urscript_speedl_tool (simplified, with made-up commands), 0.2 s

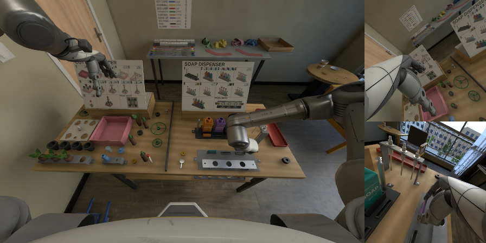R 337 624 324, 1 98 22, 100 1 -7, 27, tips 14 20 134, 17 79 135, 7 47 75, -11 44 66. L -285 262 406, 0 100 0, 0 0 -100, 104, tips 9 10 133, 25 -112 135, 6 -113 135, -11 -113 131. Base. Head 0 50. Camera 687, 0 77 64, 100 0 0

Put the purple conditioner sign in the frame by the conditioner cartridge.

right: speedl(in_tool([0.141, -0.153, -0.018, 0.01, 0.04, 0.00]), a=5)
right: rq_move(226)
right: set_thumb([0.000, 0.000, 0.000])
right: set_index([0.000, 0.000, 0.000])
right: set_middle([0.000, 0.000, -0.009])
right: set_ring([0.000, 0.005, -0.014])
left: speedl(in_tool([0.001, 0.002, -0.001, 0.00, 0.00, 0.00]), a=5)
left: rq_move(0)
left: set_thumb([0.000, 0.000, 0.000])
left: set_index([0.000, 0.000, 0.000])
left: set_middle([0.000, 0.000, 0.000])
left: set_ring([0.000, 0.000, 0.000])
set_base([0.000, 0.000, 0.00])
set_head([0.00, 0.00])
